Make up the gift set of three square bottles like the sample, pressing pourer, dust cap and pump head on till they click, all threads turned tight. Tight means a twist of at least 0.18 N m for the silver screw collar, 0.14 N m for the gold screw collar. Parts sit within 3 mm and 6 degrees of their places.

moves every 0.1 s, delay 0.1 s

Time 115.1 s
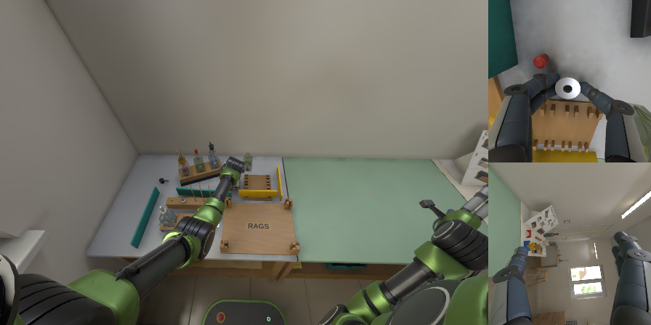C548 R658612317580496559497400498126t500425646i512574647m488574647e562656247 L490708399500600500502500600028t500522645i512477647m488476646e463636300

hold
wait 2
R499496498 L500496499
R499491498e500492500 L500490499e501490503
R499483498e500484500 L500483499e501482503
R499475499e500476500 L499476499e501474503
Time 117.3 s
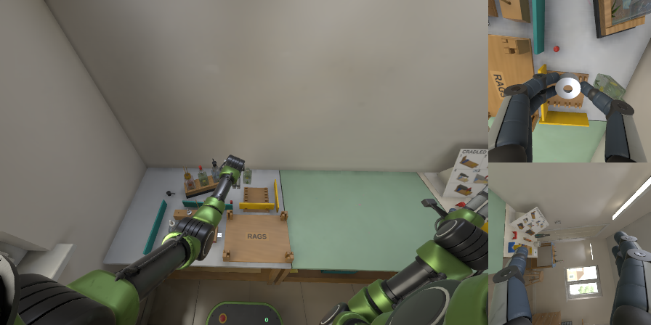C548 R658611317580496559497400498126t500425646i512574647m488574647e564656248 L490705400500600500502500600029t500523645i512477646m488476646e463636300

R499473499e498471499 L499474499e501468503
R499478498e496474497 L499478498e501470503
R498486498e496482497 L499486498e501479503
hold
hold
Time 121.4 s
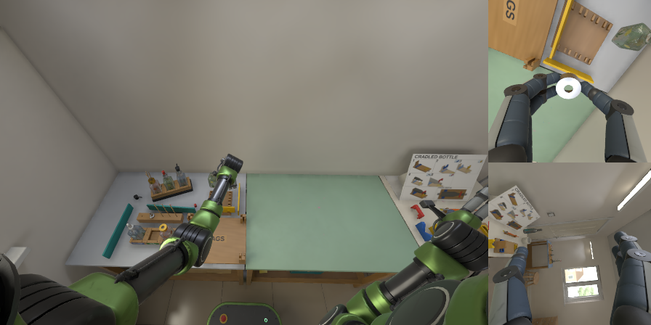C548 R658612317580496559497400498126t500425646i512574647m488574647e562656247 L480701395500600500463500593029t500523646i512477646m488477646e461640296

L458491483500450500500
L458493483499449500500
L458493483499449500500
L458494483499449501500
L458495482499450501500
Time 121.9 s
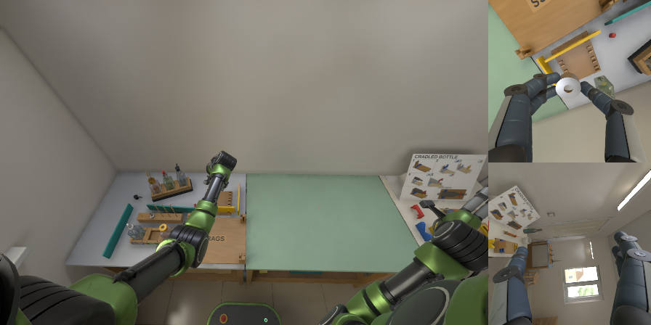C548 R658612317580496559497400498126t500425646i512574647m488574647e562656247 L465697389501600500413501549029t500523645i512478646m488477646e458640296

L459496482499450501500
L459496482500451500500
L460496484500452500500
L461497488502455499500
L460499497505458498500
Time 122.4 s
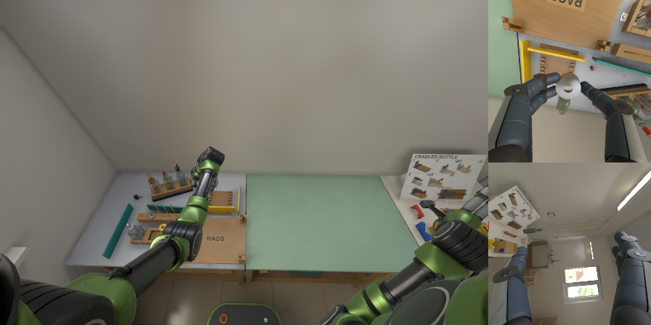C548 R658612317580496559497400498126t500425646i512574647m488574647e562656247 L449696383501600501401501485029t500523645i512478646m488477646e453639299

L458500506510459498500
L455502512514459497500
L453502515516457496500
L451503514516455494500
L451502512516454493500
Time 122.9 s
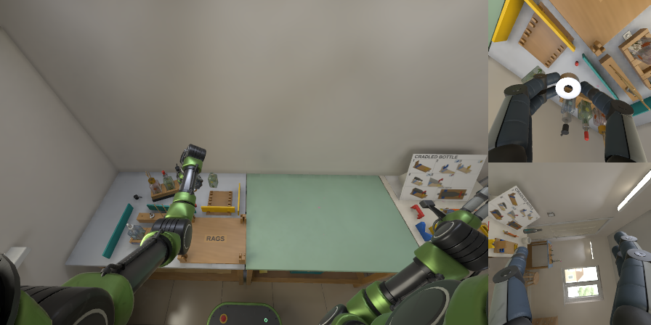C548 R658612317580496559497400498126t500425646i512574647m488574647e562656247 L435696384501599512421508439029t500523645i512478646m488477646e445637302

L452502508515453492500
L454502504514452491500
L456501500512452490500
L457501496510452490500
L458500492508452489500
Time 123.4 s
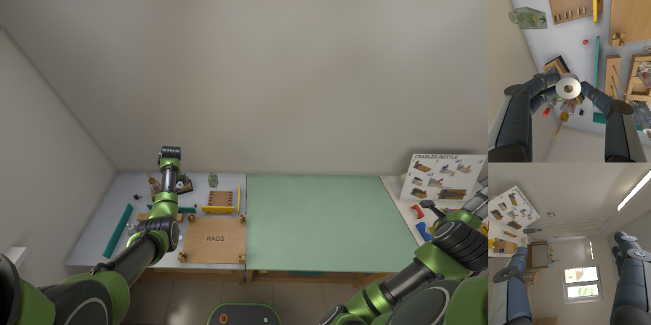C548 R658612317580496559497400498126t500425646i512574647m488574647e563656247 L417697389497595532473530408029t500523645i512478646m488477646e435637301

L459500488506452489500
L461500484504451488500
L462500481502452487500
L464500476501452486500
L465500472499452486500
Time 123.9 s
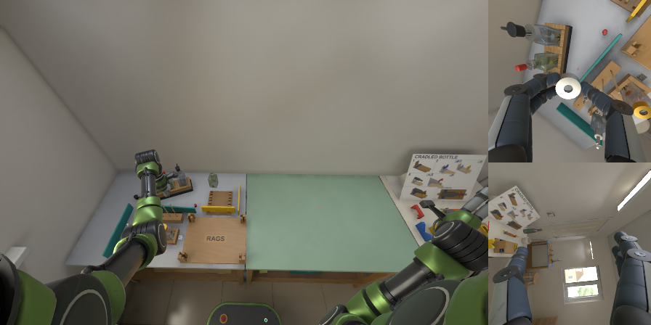C548 R658612317580496559497400498126t500425646i512574647m488574647e563656247 L399698385487593535544537418029t500523645i512478646m488477646e427638298

L466500468497452486500
L466500464495452486500
L467500459493453485500
L468500455491453485500
L470500451489454486500
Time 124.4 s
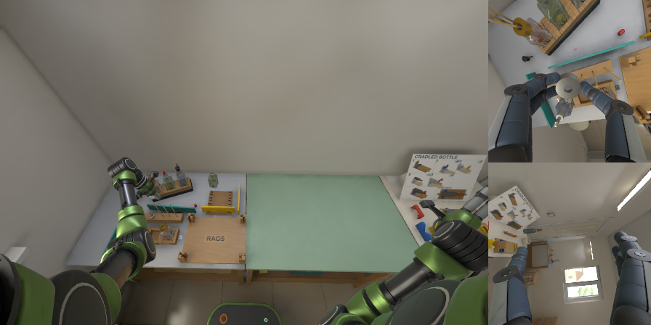C548 R659612317580496559497400498126t500425646i512574647m488574647e563656247 L386698373486596522590522462029t500523645i512478646m488477646e419640291

L472501449488456487500
L475502453489460489500
L477503459491462491500
L473505469494461494500
L468507476497457497500
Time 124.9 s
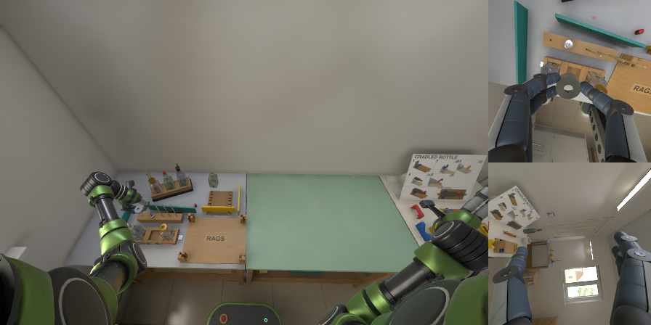C548 R659612317580496559497400498126t500425646i512574647m488574647e563656247 L375699355496600503599504516029t500523645i512478646m488477646e414643283

L466511481498456499500
L467513484500458500500
L473515487500466500500
L480516490500475500500
L489512494500485501500
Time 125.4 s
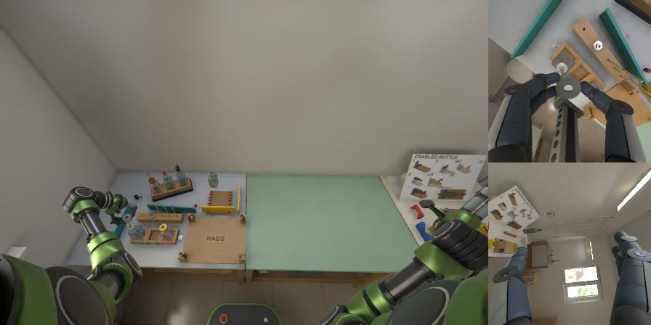C548 R659612317580496559497400498126t500425646i512574647m488574647e563656247 L363703347499600498575502566029t500523645i512478646m488477646e412645277

hold
hold
hold
L500499499
hold
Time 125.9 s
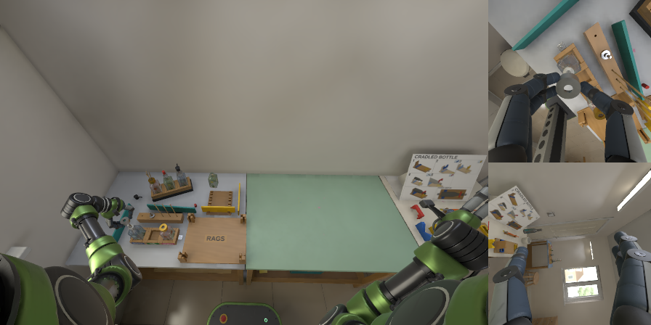C548 R659612317580496559497400498126t500425646i512574647m488574647e563656247 L360707346499600498566503575029t500523645i512478646m488477646e413645275

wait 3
L501498499
hold
hold
L501499499
hold
hold
L501507498502500499500
L501514496504500498500
